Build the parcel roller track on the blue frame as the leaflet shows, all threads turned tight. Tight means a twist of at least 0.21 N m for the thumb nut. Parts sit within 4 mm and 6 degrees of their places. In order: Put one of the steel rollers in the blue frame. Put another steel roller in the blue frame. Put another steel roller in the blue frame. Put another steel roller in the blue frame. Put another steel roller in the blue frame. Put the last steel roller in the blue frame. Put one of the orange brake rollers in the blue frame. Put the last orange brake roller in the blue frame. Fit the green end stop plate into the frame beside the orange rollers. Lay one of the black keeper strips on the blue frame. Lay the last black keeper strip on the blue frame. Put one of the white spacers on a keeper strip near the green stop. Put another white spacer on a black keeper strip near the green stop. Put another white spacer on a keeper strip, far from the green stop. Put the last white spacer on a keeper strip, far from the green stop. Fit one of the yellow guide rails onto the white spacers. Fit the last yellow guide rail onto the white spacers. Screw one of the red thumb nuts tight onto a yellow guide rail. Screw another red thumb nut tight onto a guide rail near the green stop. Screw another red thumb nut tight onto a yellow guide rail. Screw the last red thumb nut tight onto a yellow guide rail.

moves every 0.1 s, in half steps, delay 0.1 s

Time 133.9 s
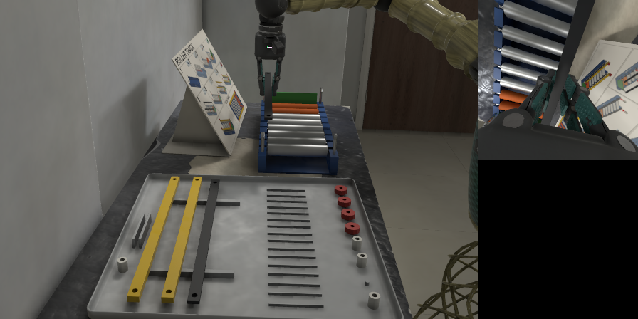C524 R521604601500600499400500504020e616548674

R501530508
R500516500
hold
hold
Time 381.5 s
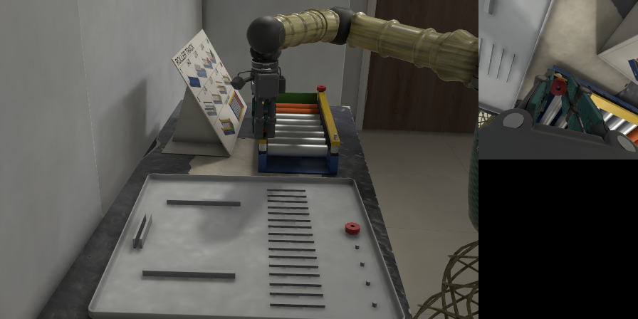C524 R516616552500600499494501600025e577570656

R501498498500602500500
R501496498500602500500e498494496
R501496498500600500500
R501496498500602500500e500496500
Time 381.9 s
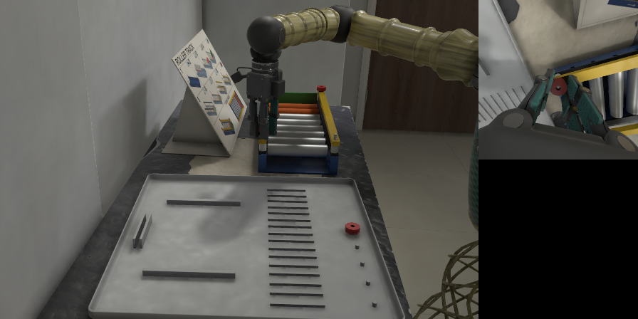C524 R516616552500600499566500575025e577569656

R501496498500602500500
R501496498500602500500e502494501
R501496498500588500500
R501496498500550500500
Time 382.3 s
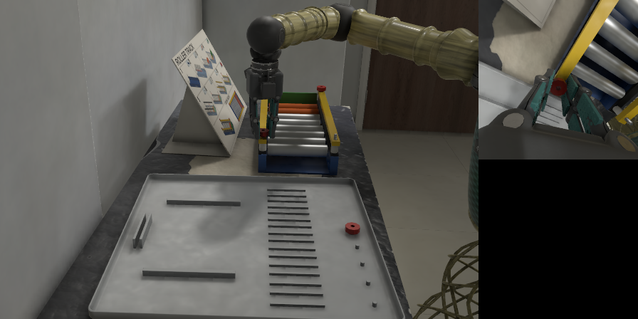C524 R516616552500600499600500509025e577568656

hold
R501496498500502500500
hold
hold
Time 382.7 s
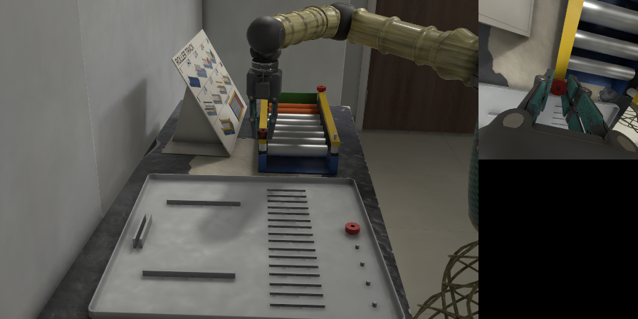C524 R516616552500600499599499486025e577567656

R501496498500500500513
hold
hold
hold
R501500498500488500500
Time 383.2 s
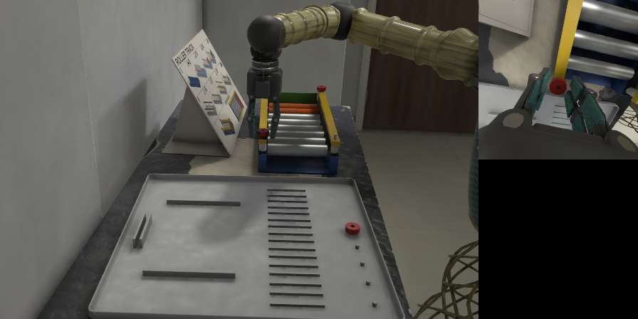C524 R516616552500600499599500486038e577567656

R501500498500448500500e497510498
R500500500500414500500
R500502500500402500500e498508499
R500500500500400500500
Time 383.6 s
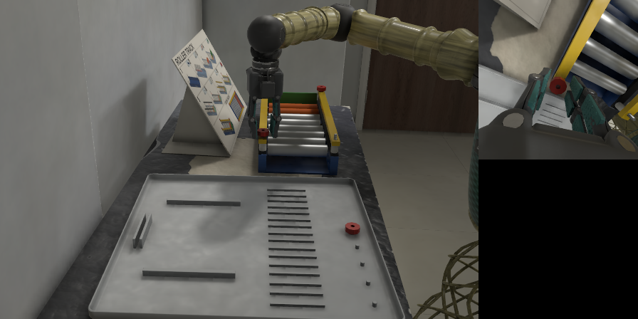C524 R516616552501600499598500521038e577568656

R501500498500398500500e498506499
R501498498502398501500e497510498
R500500500500398500500
R498498499500400500500e498504499
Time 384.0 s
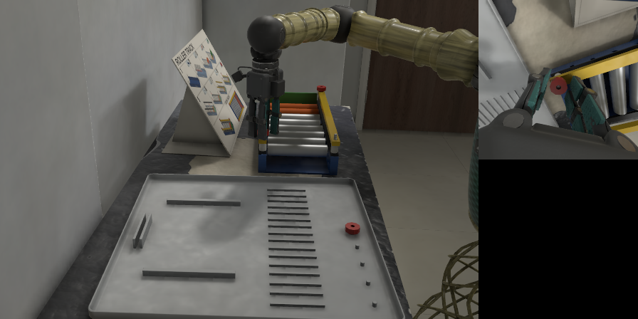C524 R516616552500600499555500583038e577569656

R500498500500398500500e498508499
R501500498500398500500
R500500500500400500500e498508499
R501498498500398500500
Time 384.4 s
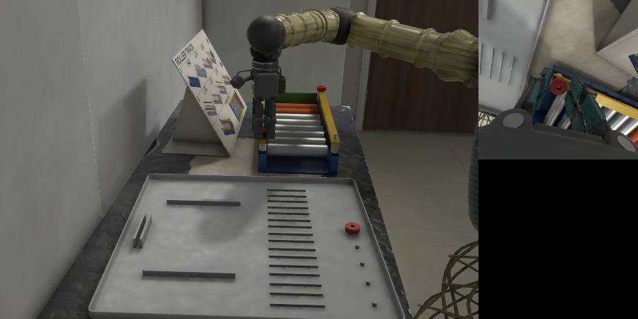C524 R516616552501600499482501598038e577570656

R501500498500398500500e498506499
R501500498502398501500
R500500500500400500500e498508499
R500500500500400500500
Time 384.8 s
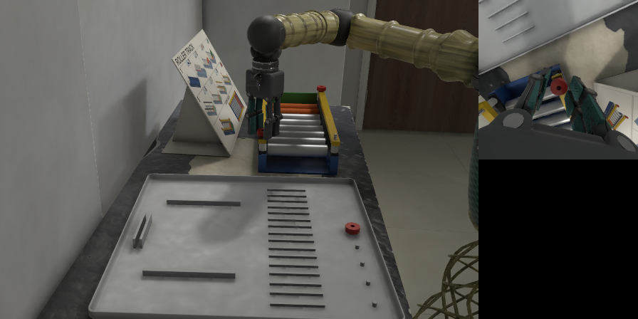C524 R516616552500600500418500558038e576571656

R500500500500400500500e498510499
R501498498500398500500
R500500497500400500500e498504499
R500498500500400500500e500504500
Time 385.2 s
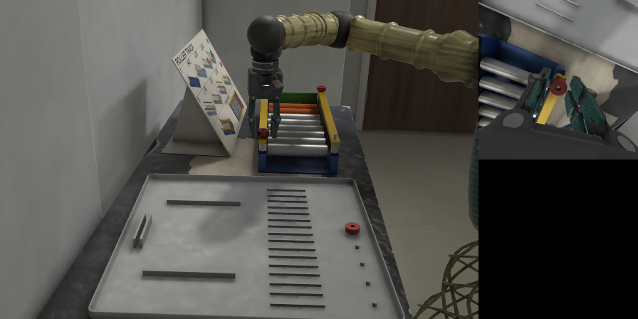C524 R516616552501600499401500485038e576573655

R500498500500398500500e498510499
R501500498500398500500
R501502498500398500500e500502500
R500500500500398500500e500504500
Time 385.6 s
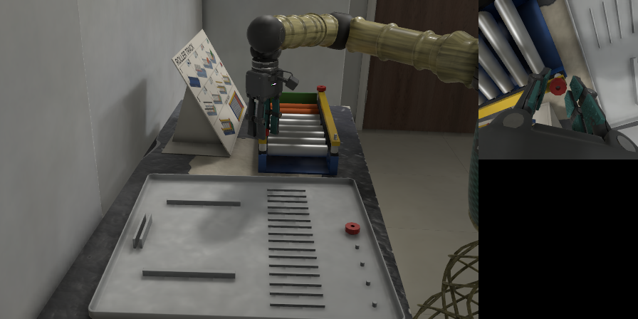C524 R516616552501600499439500420038e576574655

R500500500500400500500e498510499
R500498497500400500500
R501498498500398500500e498506499
R500498500500400500500
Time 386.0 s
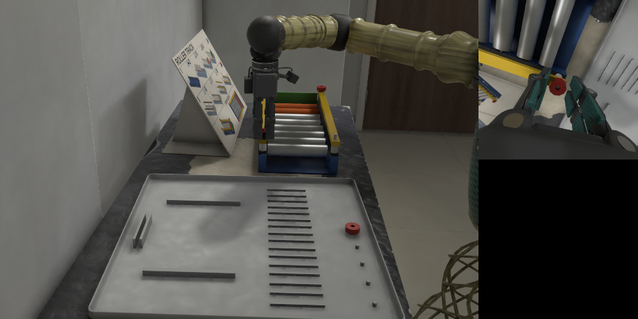C524 R516616552501600499512499401038e576575655

R500500500500402500500e500504500
R500500500500432500500
R501500498500474500500
hold
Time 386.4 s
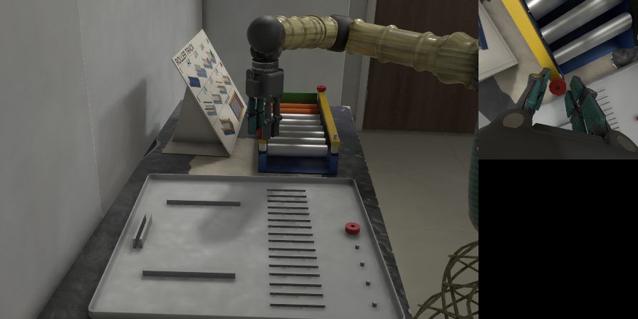C524 R516616552501600499571499429038e576576655

hold
R500500500500500500462
hold
hold
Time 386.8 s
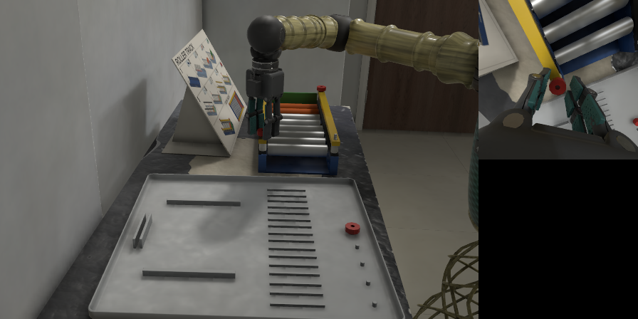C524 R516616552500600499572499431038e576576655

hold
R501500498500504500500
R501500498500536500500
R501500498500574500500e500498500
